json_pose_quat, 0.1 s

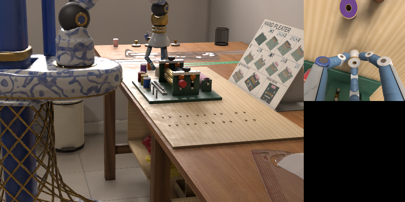R 373 288 853, 0 0 -100, 100 9 0, 24, tips 0 -20 146, 18 10 146, -18 10 147. Base. Camera 312 -1819 1338, 2 96 -29, 100 -1 2
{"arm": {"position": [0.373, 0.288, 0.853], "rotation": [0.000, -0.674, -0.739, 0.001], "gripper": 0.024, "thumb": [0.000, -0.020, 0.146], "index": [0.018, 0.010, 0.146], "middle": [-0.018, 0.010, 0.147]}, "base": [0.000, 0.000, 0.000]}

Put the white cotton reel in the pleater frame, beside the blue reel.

{"arm": {"position": [0.373, 0.282, 0.886], "gripper": 0.009, "thumb": [0.000, -0.010, 0.142], "index": [0.004, 0.002, 0.140], "middle": [-0.003, 0.002, 0.139]}}
